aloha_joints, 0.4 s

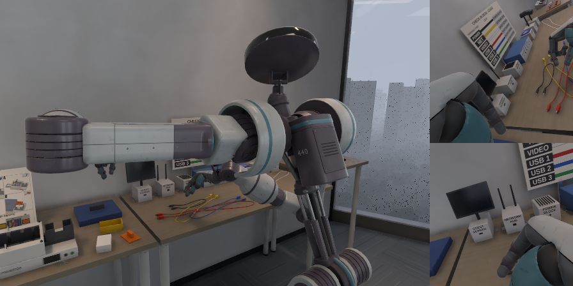R joints 41 21 -49 130 -1 -74 94, 573 119 937, 24 70 -67, 95 -31 2, 9, tips 21 38 153, 23 79 155, 9 55 93. L joints 55 95 -35 108 126 -50 -52, 593 487 1090, 14 -10 -98, -60 78 -17, 9, tips 21 -38 153, 24 -79 155, 8 -54 93. Torso joints 480. Base. Camera -573 737 1425, 81 -55 -18, -56 -83 0
[0.959, 1.657, -0.611, 1.878, 2.196, -0.869, -0.901, 0.07, 0.021, -0.038, 0.153, 0.024, -0.079, 0.155, 0.008, -0.054, 0.093, 0.709, 0.367, -0.847, 2.273, -0.022, -1.288, 1.645, 0.07, 0.021, 0.038, 0.153, 0.023, 0.079, 0.155, 0.009, 0.055, 0.093, 0.480, 0.000, 0.000, 0.000]

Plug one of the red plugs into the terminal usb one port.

[0.959, 1.659, -0.613, 1.879, 2.200, -0.865, -0.905, 0.07, 0.022, -0.037, 0.154, 0.024, -0.078, 0.155, 0.008, -0.054, 0.093, 0.673, 0.249, -0.918, 2.132, -0.170, -1.280, 1.714, 0.08, 0.021, 0.037, 0.153, 0.024, 0.079, 0.154, 0.009, 0.055, 0.093, 0.481, 0.000, 0.000, 0.000]
